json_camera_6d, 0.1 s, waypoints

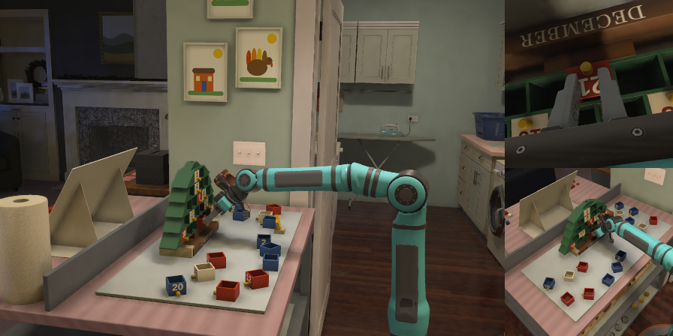R -165 194 1825, -70 66 27, -21 18 -96, 21. Base. Camera 638, 2 -98 -19
{"arm": {"position": [-0.165, 0.194, 1.825], "rotation": [0.685, 0.728, -0.009, -0.206, 0.181, -0.962], "gripper": 0.021}, "base": [0.000, 0.000, 0.000]}

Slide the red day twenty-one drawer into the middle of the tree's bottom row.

{"arm": {"position": [-0.182, 0.193, 1.828], "rotation": [0.680, 0.734, -0.008, -0.206, 0.181, -0.962], "gripper": 0.021}, "base": [0.000, 0.000, 0.000]}
